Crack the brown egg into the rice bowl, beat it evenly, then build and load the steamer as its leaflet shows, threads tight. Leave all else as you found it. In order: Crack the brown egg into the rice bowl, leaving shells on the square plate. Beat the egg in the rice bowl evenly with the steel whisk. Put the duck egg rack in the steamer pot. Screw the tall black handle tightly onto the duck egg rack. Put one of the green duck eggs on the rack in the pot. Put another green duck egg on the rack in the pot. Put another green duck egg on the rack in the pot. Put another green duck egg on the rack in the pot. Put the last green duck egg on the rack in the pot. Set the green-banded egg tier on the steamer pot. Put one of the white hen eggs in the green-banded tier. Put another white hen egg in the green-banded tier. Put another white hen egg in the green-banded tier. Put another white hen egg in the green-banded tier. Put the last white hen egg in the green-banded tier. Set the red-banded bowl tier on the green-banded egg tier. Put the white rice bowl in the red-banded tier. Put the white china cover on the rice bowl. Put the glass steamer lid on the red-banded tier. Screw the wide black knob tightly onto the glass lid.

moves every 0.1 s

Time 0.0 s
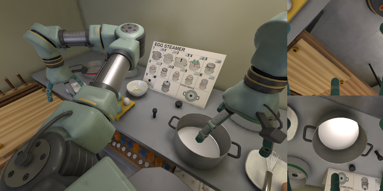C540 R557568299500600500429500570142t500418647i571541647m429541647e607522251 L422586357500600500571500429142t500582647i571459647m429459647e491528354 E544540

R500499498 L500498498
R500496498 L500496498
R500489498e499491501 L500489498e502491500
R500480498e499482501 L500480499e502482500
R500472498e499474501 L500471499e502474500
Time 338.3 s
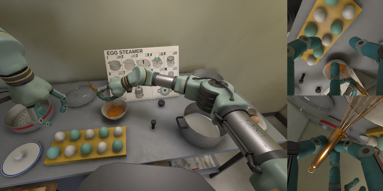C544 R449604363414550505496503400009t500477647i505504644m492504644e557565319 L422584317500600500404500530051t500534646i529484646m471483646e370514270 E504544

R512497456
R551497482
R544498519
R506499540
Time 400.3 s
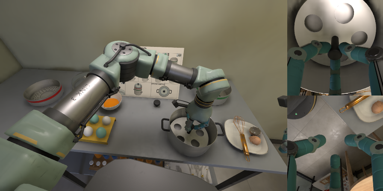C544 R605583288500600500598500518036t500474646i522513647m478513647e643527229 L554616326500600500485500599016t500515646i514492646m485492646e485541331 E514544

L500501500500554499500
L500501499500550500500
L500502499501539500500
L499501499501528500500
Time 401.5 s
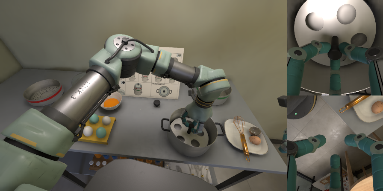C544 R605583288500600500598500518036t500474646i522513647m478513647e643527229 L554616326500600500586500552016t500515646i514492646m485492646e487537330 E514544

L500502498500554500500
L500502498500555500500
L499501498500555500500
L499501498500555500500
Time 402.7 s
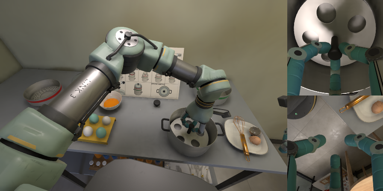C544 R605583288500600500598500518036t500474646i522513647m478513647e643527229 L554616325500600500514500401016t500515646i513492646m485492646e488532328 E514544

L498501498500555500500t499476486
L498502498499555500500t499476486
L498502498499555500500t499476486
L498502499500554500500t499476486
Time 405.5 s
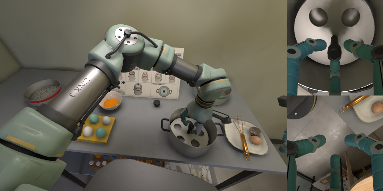C544 R605583288500600500598500518036t500474646i522513647m478513647e642527228 L554615325500600500500500400033t500524647i521488647m478487647e488531328 E514544

L499499500500432500500
L500499500500433500500
L499499500501433500500
L499499500501433500500
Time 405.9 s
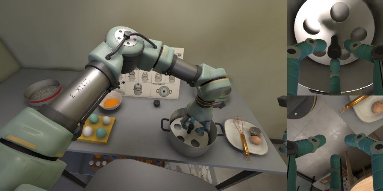C544 R605583288500600500598500518036t500474646i522513647m478513647e642527228 L554615325500600500573500431033t500524647i521488647m478487647e488532328 E514544

L498499500500433500500
L498499500500433500500
L498498500500432500500
L498498500500432500500
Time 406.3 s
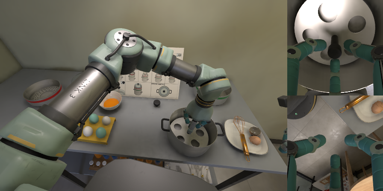C544 R605583288500600500598500518036t500474646i522513647m478513647e642527228 L554615325500600500600500506033t500524647i521488647m478487647e487533328 E514544

L498498500500432500500
L498499499500433500500
L498499499500433500500
L498499499500433500500
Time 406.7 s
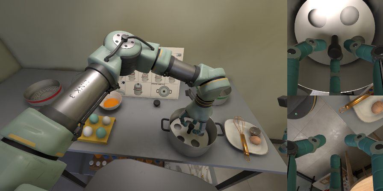C544 R605583288500600500598500518036t500474646i522513647m478513647e642527228 L554615326500600500565500576033t500524647i521488647m478487647e486535329 E514544

L498499499500433501500
L498499499500433501500
L498499499500433500500e499510502
L498499498500432500500
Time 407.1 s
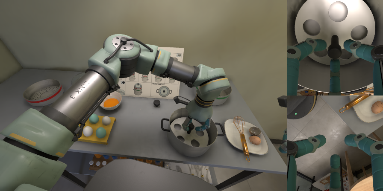C544 R605583288500600500598500518036t500474646i522513647m478513647e642527228 L554615326500600500499500600033t500524647i521488647m478487647e486537330 E514544

L498499498500433500500
L498499498500434501500
L498498499501451500500
L499498499501473500500
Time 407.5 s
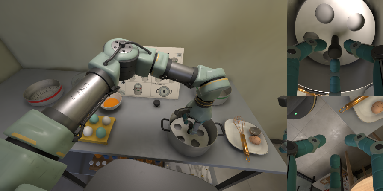C544 R605583288500600500598500518036t500474646i522513647m478513647e642527228 L554615325500600500427500568033t500524647i521488647m478487647e485540331 E514544

L498499499500491500500
hold
hold
L499498499t500498500i498501500m503502499
Lt500495500i496503500m505503499
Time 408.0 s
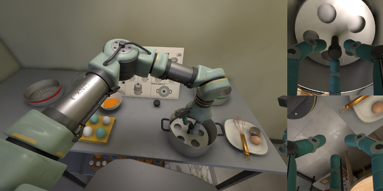C544 R605583288500600500598500518036t500474646i522513647m478513647e642527228 L554615325500600500424500565033t500524647i521488647m479488647e485540331 E514544

Lm505503500
Lt500495500i496503500m504503500
Lt500495500i496502500m504502500
Lt500495500i496502500m500500499
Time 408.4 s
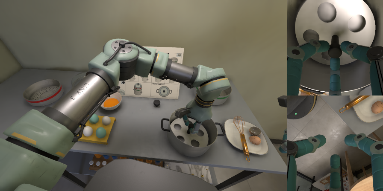C544 R605583288500600500598500518036t500474646i522513647m478513647e642527228 L554615325500600500425500566021t500518647i517491647m483490647e485540331 E514544

Lt500500499i495502500m499500500
L498501499t500494497i491505496m509506496
Lt500487493i483510490m519511490
Lt500484492i482511487m522512487
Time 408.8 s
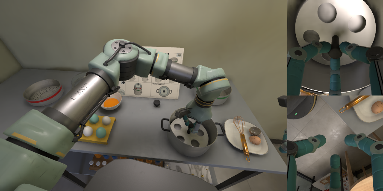C544 R605583288500600500598500518036t500474646i522513647m478513647e642527228 L554615325500600500425500566018t500517646i514492647m484491646e485540331 E514544

L498501499t500482491i480512486m523513486
Lt500481490i478513484m525514484
L498501499t500479488i475515482m527516481
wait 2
L499502499t500480489
L499502499500501500500
L499501499500515500500
L499501500500532500500
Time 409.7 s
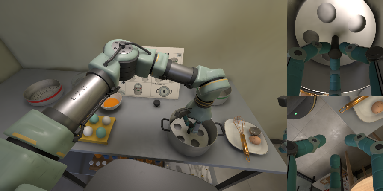C544 R605583288500600500598500518036t500474646i522513647m478513647e643527229 L554616325500600500427500568017t500516645i514492646m485491646e485540331 E514544

L499501500500547500500
L499502500500552500500
L499501500500554500500
L499501500500554500500
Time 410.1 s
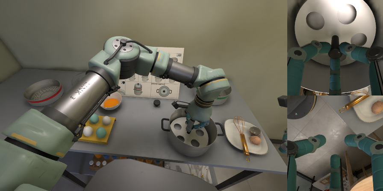C544 R605583288500600500598500518036t500474646i522513647m478513647e643527229 L554616326500600500468500595017t500516645i514492646m485491646e486538330 E514544

L499501500500554500500
L500501500500554499500
L500501500500554499500
L500501499500555500500
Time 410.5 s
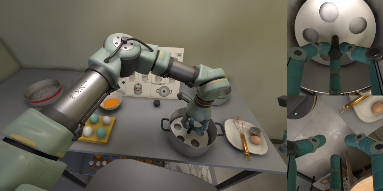C544 R605583288500600500598500518036t500474646i522513647m478513647e643527229 L554616326500600500539500592017t500516645i514492646m485491646e486536330 E514544

L500502499500555500500
L500501499500554500500
L500501499500554500500
L500501499500554500500
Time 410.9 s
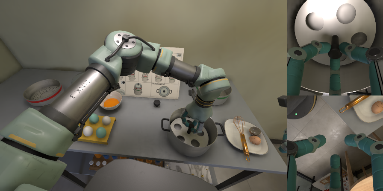C544 R605583288500600500598500518036t500474646i522513647m478513647e643527229 L554616326500600500587500550017t500516645i514492646m485491646e487535329 E514544

L500501498500555499500
L500501498500554499500
L500501498500554499500
L499501498500554500500
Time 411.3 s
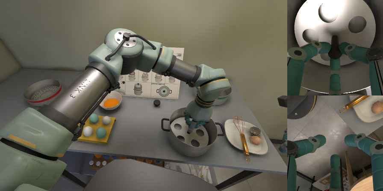C544 R605583288500600500598500518036t500474646i522513647m478513647e643527228 L554616326500600500600500496017t500516645i514492646m485491646e488533329 E514544

L499501498500554500500
L499501498500554500500
L499502498500554500500
L499501497500555500500
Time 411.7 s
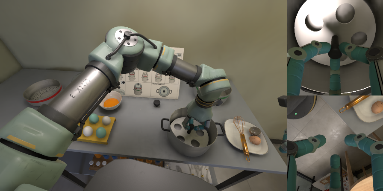C544 R605583288500600500598500518036t500474646i522513647m478513647e642527228 L554616326500600500572500431017t500516645i513492646m485491646e488532328 E514544

L499501497500555500500
L499501497500555500500
L498502498500554500500
L498502498500554500500t499480489i476516482m526516482
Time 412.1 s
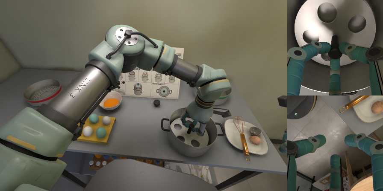C544 R605583288500600500598500518036t500474646i522513647m478513647e642527228 L554616325500600500515500401017t500516645i513492646m485491646e488531328 E514544

L498501498499554500500
L498501498499554500500
L498501498500554500500
L497502498500553500500
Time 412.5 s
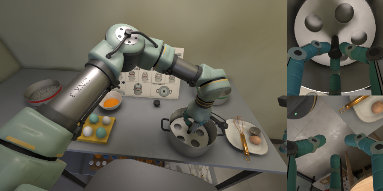C544 R605583288500600500598500518036t500474646i522513647m478513647e642527228 L554616325500600500453500412017t500516645i514492646m485491646e488531328 E514544

L498502498500540500500
L498502498500523500500
hold
hold
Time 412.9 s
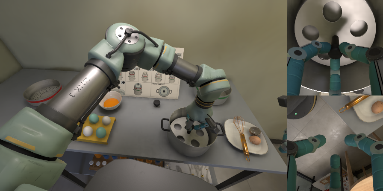C544 R605583288500600500598500518036t500474646i522513647m478513647e642527229 L554616325500600500425500434017t500516645i514492646m485491646e488530328 E514544

hold
L499499499500500500500t500488494i485510490m517510490
Lt500498499i497502499m503502499
Lt500501500i501500500m499500500
Lt500502500i502499500m498499500
Lt500503500i503498500m497498500
Lt500505500i505497500m496498500
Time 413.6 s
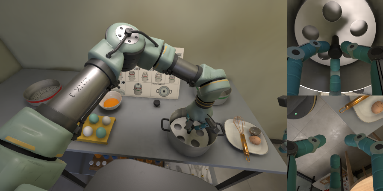C544 R605583288500600500598500518036t500474646i522513647m478513647e642527228 L554616325500600500425500434024t500519646i517490646m482490646e488530327 E514544

Lt500505500i505497500m496497500
Lm498498500
hold
Lt500501501
L498498499
hold
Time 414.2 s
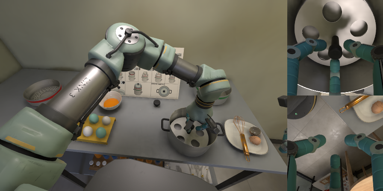C544 R605583288500600500598500518036t500474646i522513647m478513647e642527228 L554616325500600500425500434032t500524647i521488646m479488646e488530327 E514544

L498497499500492500500
L499498499500472500500
L499498499500452500500
L499499499500439500500
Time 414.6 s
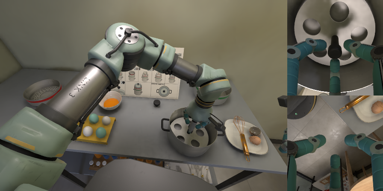C544 R605583288500600500598500518036t500474646i522513647m478513647e642527228 L554616325500600500453500412032t500524647i521488646m479488646e488530327 E514544

L499499499500436500500
L499499499500435500500
L499498500500435500500
L499498500500435500500
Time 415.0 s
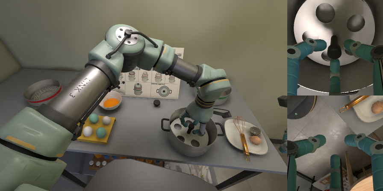C544 R605583288500600500598500518036t500474646i522513647m478513647e642527228 L554616325500600500529500404032t500524647i521488646m479488646e488531328 E514544

L499498500500435500500
L499499500500435500500
L499499500500435500500
L499499500500435500500
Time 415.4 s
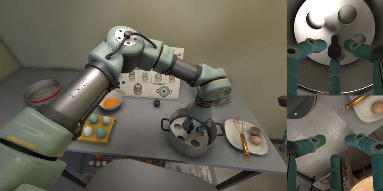C544 R605583288500600500598500518036t500474646i522513647m478513647e642527228 L554616325500600500588500453032t500524647i521488646m479488646e488532328 E514544

L498499500500435500500
L498499500500435500500
L498499500500435501500
L498499499500435501500
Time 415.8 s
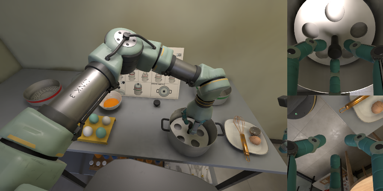C544 R605583288500600500598500518036t500474646i522513647m478513647e642527228 L554616326500600499596500529032t500524647i521488646m479488646e487533328 E514544

L498498499501435501500
L498498499501435500500
L498498499501435500500
L497499499500435500500
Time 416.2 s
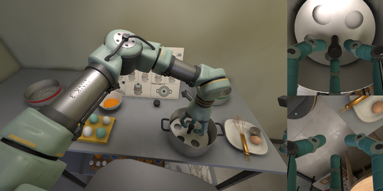C544 R605583288500600500598500518036t500474646i522513647m478513647e642527228 L554616326500600500547500588032t500524647i521488646m479488646e487534329 E514544

L497499499500436500500
L498499499500436500500
L498499498500435500500
L499499498500435500500
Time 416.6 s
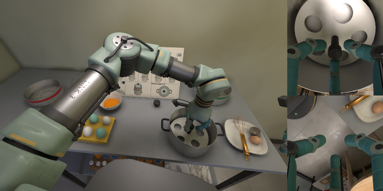C544 R605583288500600500598500518036t500474646i522513647m478513647e642527228 L554616325500600500471500596032t500524647i521488646m479488646e486536330 E514544

L498499498500443500500
L498499499500463500500
hold
L499498499
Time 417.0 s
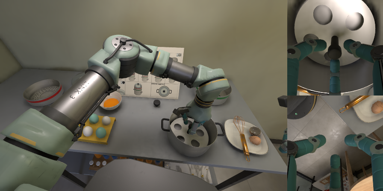C544 R605583288500600500598500518036t500474646i522513647m478513647e642527228 L554616325500600500435500576032t500524647i521488646m479488646e485538330 E514544

hold
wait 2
Lt500497500i499501501m501501501
Lt500494500i497502501m503502501
Lm504503500
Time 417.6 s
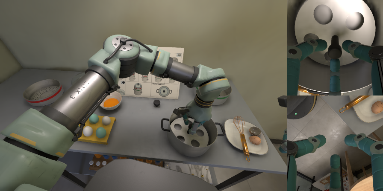C544 R605583288500600500598500518036t500474646i522513647m478513647e642527228 L554616325500600500435500576028t500521647i520489647m481489647e485537330 E514544

Lt500494500i495503500m505503500
Lt500494500i495503500m505503500
Lt500494500i495503500m501500500
Lt500500499i495503499m500500499
L498501499t500492496i490506495m510506495
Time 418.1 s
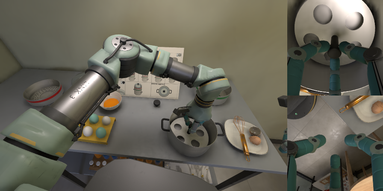C544 R605583288500600500598500518036t500474646i522513647m478513647e642527228 L554615325500600500435500576020t500516648i516491648m483489647e485537330 E514544

Lt500485492i482511489m520512489
L499501499t500483491i480511487m523513487
L499501499t500481490i478512485m524514485
Lt500480489i476513483m526516483
L499501499t500478487i474515481m528517480
L499502499
hold
Lm527517481
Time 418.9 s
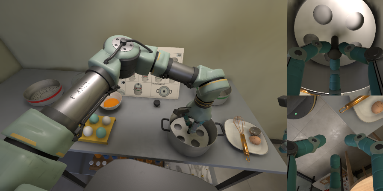C544 R605583288500600500598500518036t500474646i522513647m478513647e643527229 L554616326500600500435500576016t500515646i514492646m485491646e486538330 E514544

L499501499500501500500
L499501499500515500500
L499501499500533500500
L499501500500548500500
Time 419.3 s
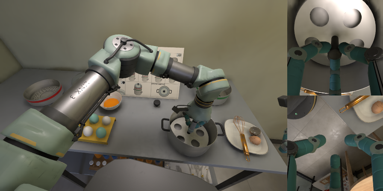C544 R605583288500600500598500518036t500474646i522513647m478513647e643527228 L554616326500600500453500588016t500515646i514492646m484491646e486537330 E514544

L499502500500554500500
L499501500500555500500
L499501499500556500500
L499501499500556500500
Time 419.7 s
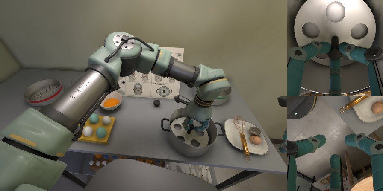C544 R605583288500600500598500518036t500474646i522513647m478513647e642527229 L554616326500600500517500599016t500515646i514492646m484491646e486536330 E514544

L499501499500556500500
L499502499500556500500
L499502499500556500500
L499501499500556500500
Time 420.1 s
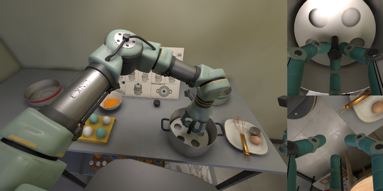C544 R605583288500600500598500518036t500474646i522513647m478513647e642527228 L554616326500600500569500573016t500515646i514492646m484491646e487534329 E514544

L499501499500555500500
L499502498500555500500
L499501498500555500500
L499501498500556500500
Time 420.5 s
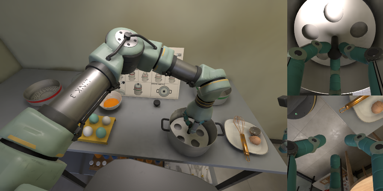C544 R605583288500600500598500518036t500474646i522513647m478513647e642527228 L554616326500600500600500507016t500515646i514492646m484491646e488533328 E514544

L499502498500556500500
L499502498500556500500i474514482m527517481
L498501498500556500500
L498501498500556500500
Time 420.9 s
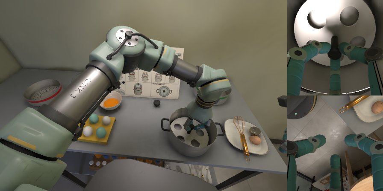C544 R605583288500600500598500518036t500474646i522513647m478513647e642527229 L555616325500600500583500444016t500515646i513492646m484491646e488532328 E514544

L498501498500556500500
L498502498500556500500
L498502498500555500500
L497501498499555500500
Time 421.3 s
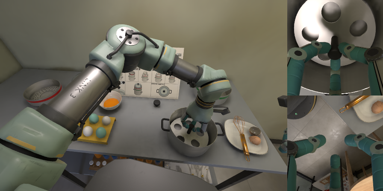C544 R605583288500600500598500518036t500474646i522513647m478513647e642527229 L555616325500600500531500405016t500515646i513491646m484491646e489531328 E514544

L497501499499555500500
L497501499500556500500
L498502499500556500500
L497502499500556500500
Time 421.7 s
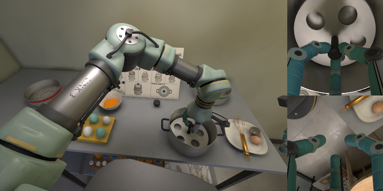C544 R605583288500600500598500518036t500474646i522513647m478513647e642527229 L554616325500600500466500406016t500515646i513491646m484492646e489530327 E514544

L497501500500556500500
L497501500500553500500
L498501500500537500500
L498501500500519500500
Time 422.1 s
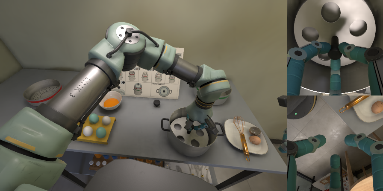C544 R605583288500600500598500518036t500474646i522513647m478513647e642527229 L554616325500600500421500438016t500515646i513491646m484492646e489530327 E514544

hold
hold
Lt499479488i475516482m528515481
L499499499t499484491i481512487m522512487
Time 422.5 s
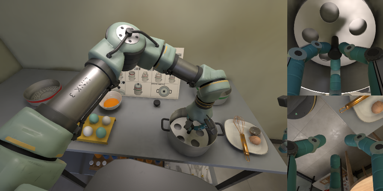C544 R605583288500600500598500518036t500474646i522513647m478513647e642527229 L554616325500600500420500440016t500515646i513492646m484491646e489530327 E514544

Lt500494498i493504497m508504497
Lt500501500i500499500m499500500
Lt500502500i502499500m498499500
Lt500503500i502498500m498499500
Lt500503500i503498500m497498500
Lt500507500i506497500m495497500
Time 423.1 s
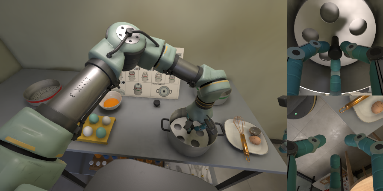C544 R605583288500600500598500518036t500474646i522513647m478513647e642527228 L554616325500600500420500440024t500519647i516490646m481490647e489530327 E514544

Li505498500m497497500
Lt500504500m499499500
hold
hold
L498498500
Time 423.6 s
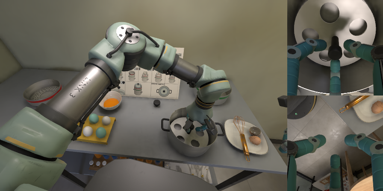C544 R605583288500600500598500518036t500474646i522513647m478513647e642527228 L554616325500600500420500440033t500524647i521488646m478488647e489530327 E514544

L498497500500496500500
L498497500500478500500
L499498499500456500500
L500498499500439500500
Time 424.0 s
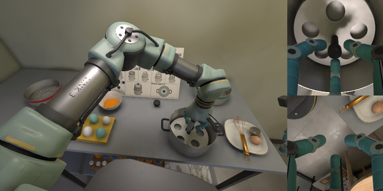C544 R605583288500600500598500518036t500474646i522513647m478513647e642527228 L554616325500600500443500418033t500524647i521488646m478488647e488530327 E514544

L500499499500433500500
L500499499500432500500
L499499499500432500500
L499498500501432500500
